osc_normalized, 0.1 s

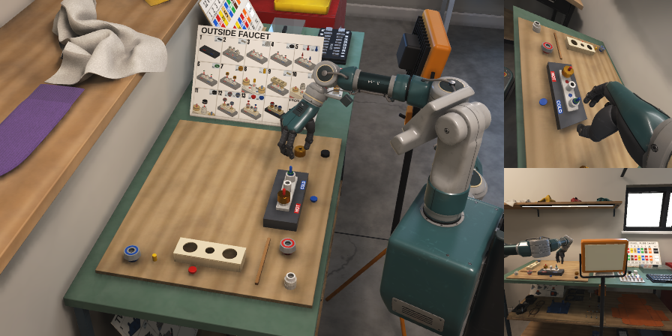R 531 -338 132, -1 0 -100, 38 92 -1, 45, tips 14 17 124, 24 77 126, 6 77 126, -10 41 66, -21 39 59. Base. Camera -121 940 1152, 42 -67 -60, -85 -53 0

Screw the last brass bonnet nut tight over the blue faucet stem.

[0.038, -0.138, -0.001, 0.001, 0.000, -0.070, 0.05, 0.000, 0.000, 0.000, 0.000, 0.000, 0.000, 0.000, 0.000, 0.000, 0.000, 0.000, 0.000, 0.000, 0.000, 0.000, 0.000, 0.000, 0.000]
